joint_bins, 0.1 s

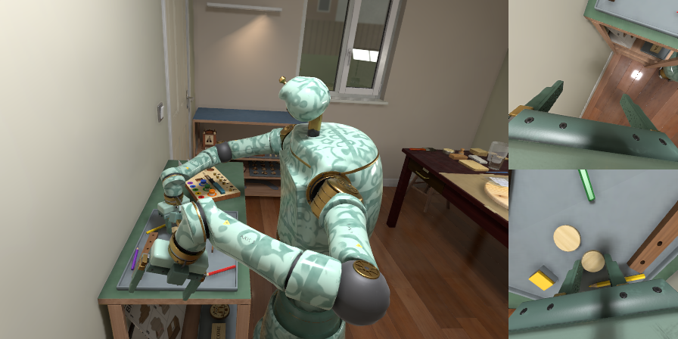R joints 77 26 -81 84 -143 106 74, 531 -128 24, 1 0 -100, 78 63 0, 40. L joints 121 80 -105 118 110 -85 -18, 486 372 220, 42 -9 -90, -90 -16 -41, 105. Torso joints 299. Base. Camera 367 873 735, -11 -90 -41, -99 10 6

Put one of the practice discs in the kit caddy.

130 129 128 130 129 130 128 89 128 128 128 128 128 128 128 244 128 128 128 128
